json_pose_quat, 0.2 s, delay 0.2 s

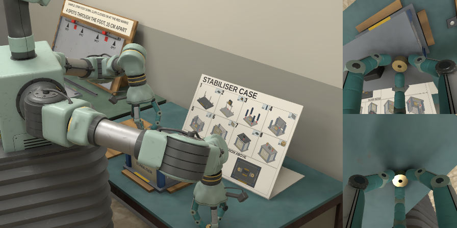R 437 -286 15, 0 0 -100, -95 -31 0, 22, tips 0 -18 146, 17 10 146, -16 9 147. L 388 126 146, 7 -20 -98, -36 91 -21, 33, tips 0 24 147, 21 -12 146, -21 -12 147. Base. Camera -61 -1397 909, 30 86 -41, 94 -35 -3
{"right": {"position": [0.437, -0.286, 0.015], "rotation": [0.001, 0.810, -0.586, -0.002], "gripper": 0.022, "thumb": [0.000, -0.018, 0.146], "index": [0.017, 0.010, 0.146], "middle": [-0.016, 0.009, 0.147]}, "left": {"position": [0.388, 0.126, 0.146], "rotation": [0.017, -0.184, 0.977, -0.103], "gripper": 0.033, "thumb": [0.000, 0.024, 0.147], "index": [0.021, -0.012, 0.146], "middle": [-0.021, -0.012, 0.147]}, "base": [0.000, 0.000, 0.000]}

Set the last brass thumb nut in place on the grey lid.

{"right": {"position": [0.438, -0.283, 0.036], "rotation": [-0.001, 0.814, -0.581, -0.001], "gripper": 0.006, "thumb": [0.000, -0.010, 0.143], "index": [0.006, 0.004, 0.141], "middle": [-0.005, 0.003, 0.141]}, "left": {"thumb": [0.000, 0.025, 0.146], "index": [0.021, -0.013, 0.147], "middle": [-0.021, -0.013, 0.147]}}
